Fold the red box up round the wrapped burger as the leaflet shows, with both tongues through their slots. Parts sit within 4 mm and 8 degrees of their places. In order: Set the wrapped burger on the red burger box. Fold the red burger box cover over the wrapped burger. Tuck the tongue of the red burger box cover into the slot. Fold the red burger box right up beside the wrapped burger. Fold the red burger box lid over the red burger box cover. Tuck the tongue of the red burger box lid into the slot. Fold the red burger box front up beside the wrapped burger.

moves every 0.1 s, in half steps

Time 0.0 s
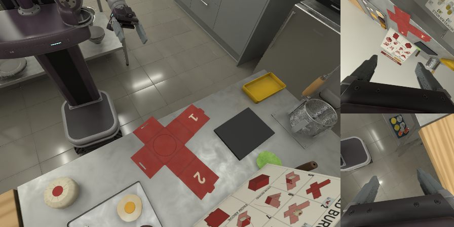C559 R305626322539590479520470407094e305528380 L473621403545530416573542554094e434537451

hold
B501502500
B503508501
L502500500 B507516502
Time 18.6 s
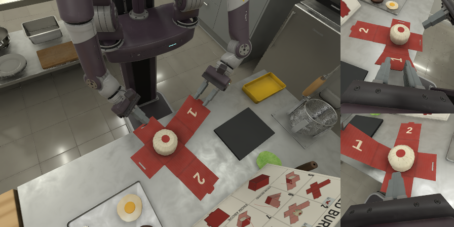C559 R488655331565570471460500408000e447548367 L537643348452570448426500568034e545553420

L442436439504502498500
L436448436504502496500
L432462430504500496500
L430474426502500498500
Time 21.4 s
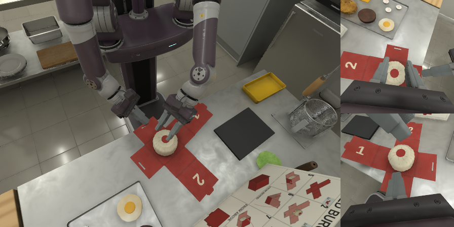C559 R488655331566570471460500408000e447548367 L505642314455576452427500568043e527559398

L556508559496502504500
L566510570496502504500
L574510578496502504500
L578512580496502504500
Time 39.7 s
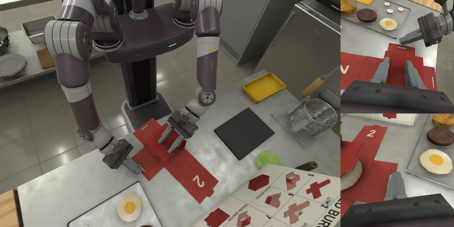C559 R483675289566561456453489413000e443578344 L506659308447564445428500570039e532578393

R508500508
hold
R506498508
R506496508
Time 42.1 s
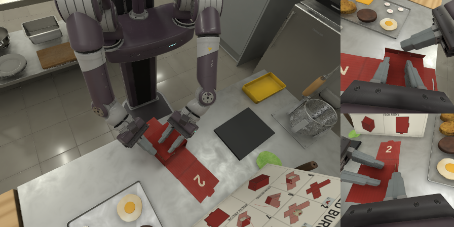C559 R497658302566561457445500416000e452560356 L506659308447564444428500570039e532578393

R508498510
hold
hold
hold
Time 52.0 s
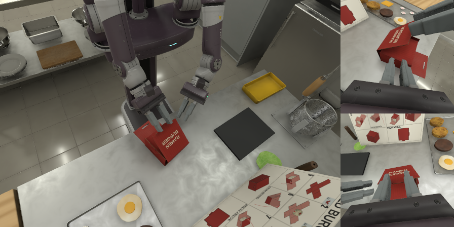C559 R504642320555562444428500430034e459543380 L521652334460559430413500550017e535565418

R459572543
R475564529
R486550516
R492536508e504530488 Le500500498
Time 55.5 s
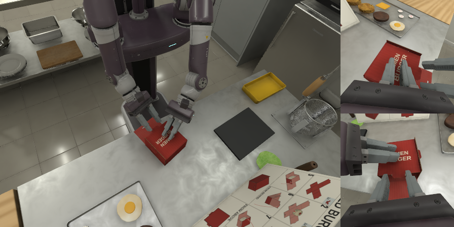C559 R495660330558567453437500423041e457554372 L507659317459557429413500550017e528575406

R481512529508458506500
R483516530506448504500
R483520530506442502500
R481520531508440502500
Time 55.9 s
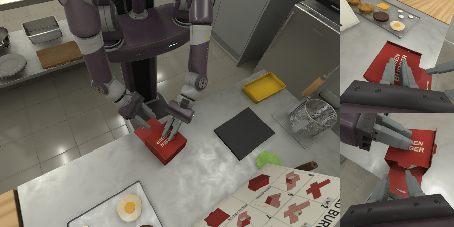C559 R491664336568571481470503405041e450555365 L507659317459557429413500550017e529575406

R479520533508438504500
R477520533506440504500
R479520531506444504500
R481516525506452502500
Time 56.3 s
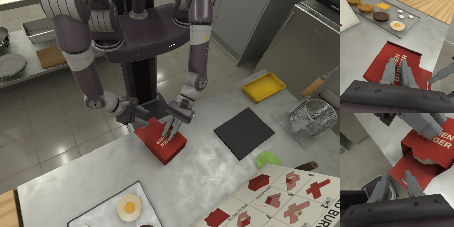C559 R486669342567573513511507401041e445559355 L507659317459557429413500550017e528575406

R484512518504464502500
R488508514504474502500
R494504510502484502500
hold
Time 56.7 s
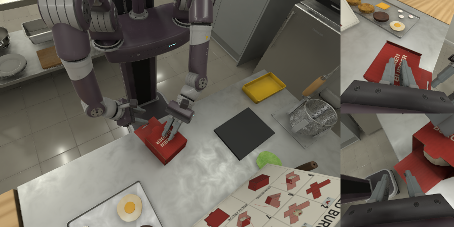C559 R484670345563573525528509404041e445562351 L507659317459557429413500550017e528575406

hold
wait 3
R504498502
hold
hold
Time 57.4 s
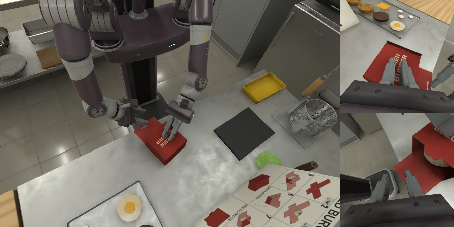C559 R484670345563573525527509404041e446562351 L507659317459557429413500550017e528575406

hold
R500502502500500500460
R500506500
R500512500500502500500
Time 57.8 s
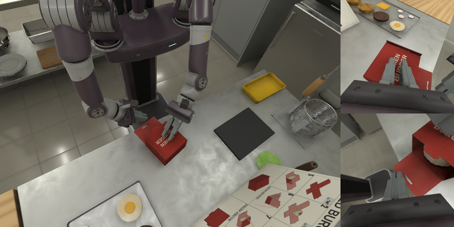C559 R484671344563573525527509404000e446563351 L507659317459557429413500550017e528575406

R500516500
R500514500
R500512500500502500500
R500510502
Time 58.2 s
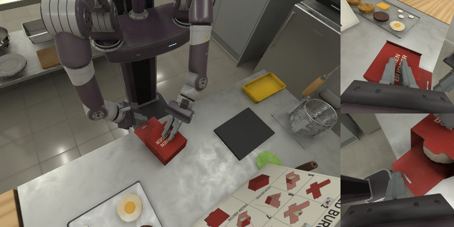C559 R484675344564573525526510404000e446566350 L507659317459557429413500550017e528575406

R500506502
R502504502
R502504502
R500504502
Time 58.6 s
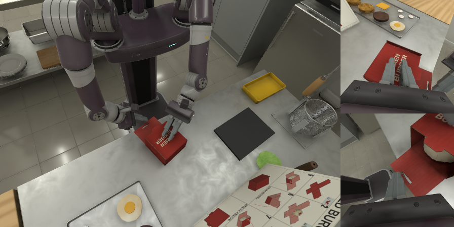C559 R484676344564573524526510404000e446567349 L507659317459557429413500550017e528575406

hold
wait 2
R502498500 L502506504
R504498500 L502508504
R506498498
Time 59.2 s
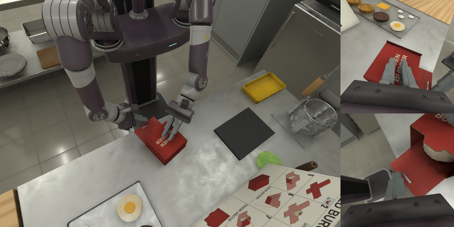C559 R484676344564573524526510404000e446568349 L507659317459557428413500550017e529575406

hold
R506498498
hold
R504496498
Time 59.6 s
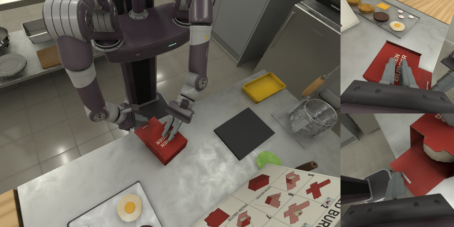C559 R485676344563573525526510404000e446568349 L507659317459556428413500550017e529576406

R504492498
R504488498
R504484498
R506480496
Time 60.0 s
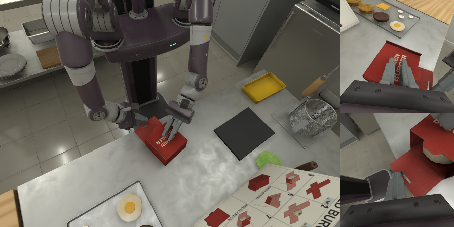C559 R485674343563573525526510404000e446566349 L507659317459556428413500550017e529576406

R508478496
R508476496496496498500
R510472494494492496500
R512470490492490496500
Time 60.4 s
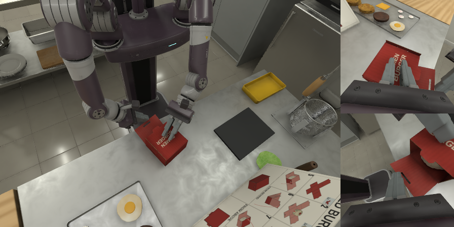C559 R486669342563573525530507405000e447562351 L507659317459556428413500550017e529576406

R514468488490490496500
R518468484490492496500
R520472481492492496500
R521476479
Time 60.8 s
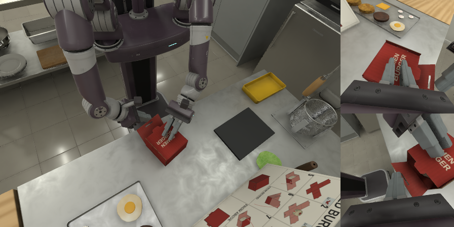C559 R489662339563573525536501407000e448558353 L507659317459556428413500550017e529576406

R523478477
R525484475
R525490475
R523494477
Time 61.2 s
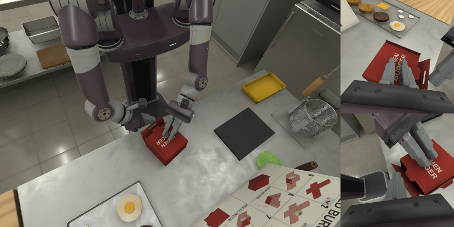C559 R494658334564573525536501407000e451557354 L507659317459556428413500550017e529576406

R519498479
R518500484
R514498488
R510498492498500500500
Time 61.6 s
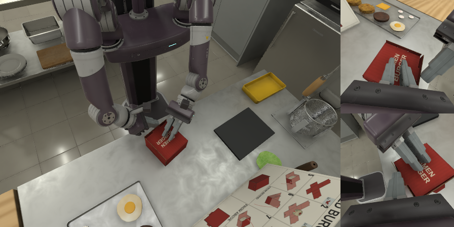C559 R497658331564573525536501407000e453558353 L507659317459556428413500550017e529576406

R508498494
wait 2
R502498500
hold
R500498502 L500506506
R492498508 L500496506
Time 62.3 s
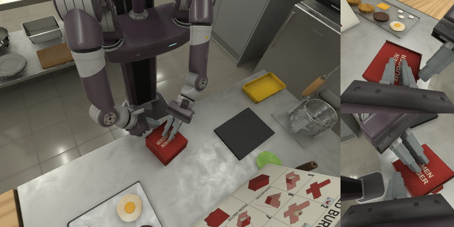C559 R498658330563573525536500407000e453558352 L507659317459557428413500550017e529575406

R483494520 L500484508
R473486533 L506466518
R467478539 L513458532
R479484529 L511472526
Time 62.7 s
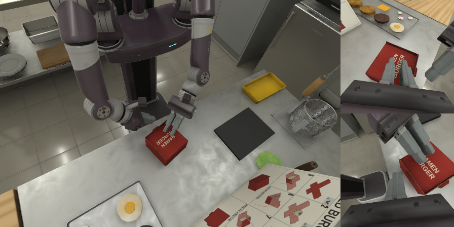C559 R492656335564573524536500407000e450554356 L509653321459557429413500550017e529570410

R492494512
R500500502 L502498500
hold
hold
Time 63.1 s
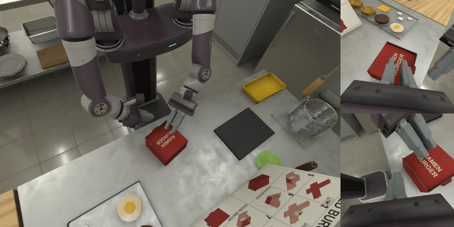C559 R492656336564573525536500407000e449553356 L509652321459557429413500550017e529569411

hold
R500498506 L500498506
R498498506 L502498506
hold
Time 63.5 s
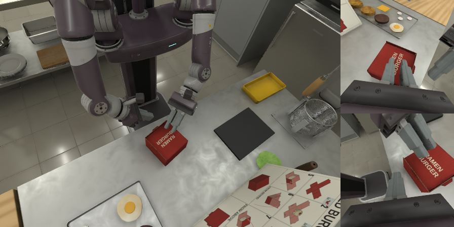C559 R491655337564573525536500407000e449553357 L509652322459557429413500550017e529569411

hold
L500498502
hold
R496496502500502500540 L502496508500500500540
R486492498500506500540 L508492518500500500540
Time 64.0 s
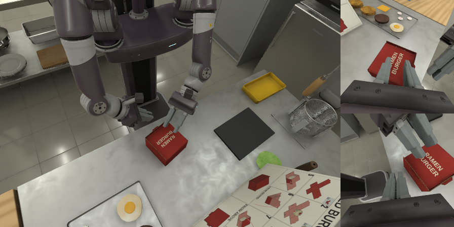C559 R490655337564573524535500406022e449553357 L510652323459557429413500550047e529568411

R468486495500514498540 L517486536500496500540
R448478491500522496540 L525478555502494500536
R434474490500526496540 L532472569504492498500
R430472486500528498518e472490513 L536472571504492498500e507454552
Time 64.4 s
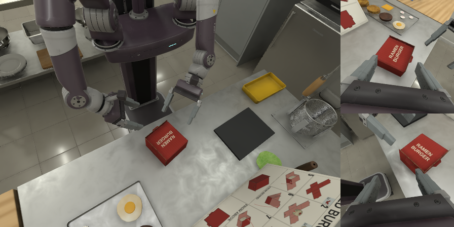C559 R478651334569571513519500402094e441550360 L516647335463559428411500545094e531562420

R438476488502526498500 L532476563504494498500
R456482491500520500500 L523482545502494500500
R474490495500512500500 L515492528
L506496514
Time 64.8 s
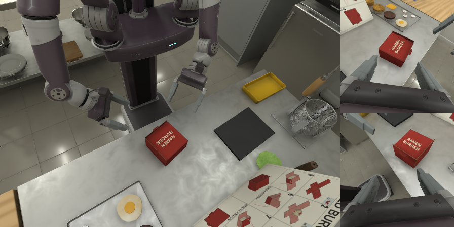C559 R470648333571570505507500400094e434547363 L520644343466559427409500542094e531556428

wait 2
R500498502
hold
R500498502
R500498500 L502500500
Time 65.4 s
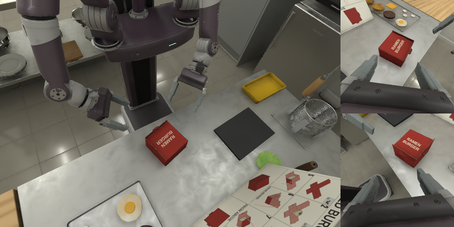C559 R470648332571571505507500400094e434547363 L520644343466560427409500542094e531556428

hold
hold
R502498502 Le502484486
Le502484486
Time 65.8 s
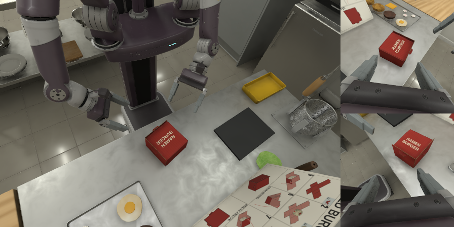C559 R470648332571571505507500400094e434547363 L520644343466560427409500542094e532556427

hold
hold
L500498504500500500500
hold
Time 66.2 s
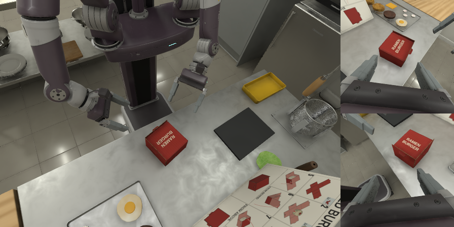C559 R470648332571571505507500400094e434547363 L520644343466560428409500542094e532555427

L500498502
hold
hold
hold
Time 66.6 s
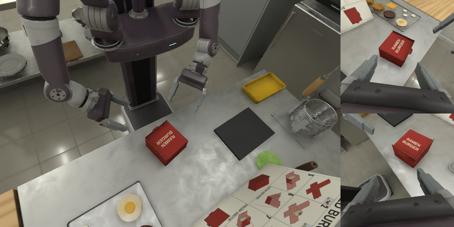C559 R470648332571571505507500400094e434547363 L520644343466560428409500542094e532555427

hold
hold
hold
hold
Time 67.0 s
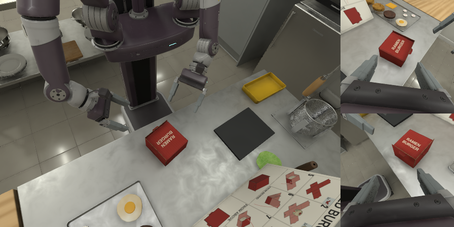C559 R470648332571571505507500400094e434547363 L520644343466560428409500542094e532555427

done
